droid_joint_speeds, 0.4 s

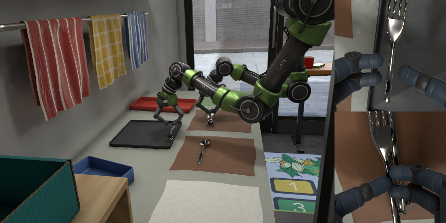R joints -10 -11 129 -7 -78 -170, 431 -172 36, 0 0 -100, -100 2 0, 0, tips 0 -8 129, 12 8 131, -12 4 129. L joints -28 22 90 -21 -84 -152, 580 3 43, -9 8 -99, 99 8 -9, 16, tips 0 17 129, 12 -16 131, -12 -16 131. Torso joints 549. Base. Camera 301 1139 515, 23 -91 -33, -97 -23 -6

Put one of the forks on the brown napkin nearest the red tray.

[0.00, 0.00, 0.00, 0.00, 0.01, 0.00, 1.00, 0.000, 0.000, 0.000, 0.000, 0.000, 0.000, 0.000, 0.000, 0.000, 0.00, 0.00, 0.00, 0.00, 0.00, 0.00, 0.87, 0.000, 0.000, 0.000, 0.000, 0.000, 0.000, 0.000, 0.000, 0.000, 0.000, 0.000, 0.000, 0.000]
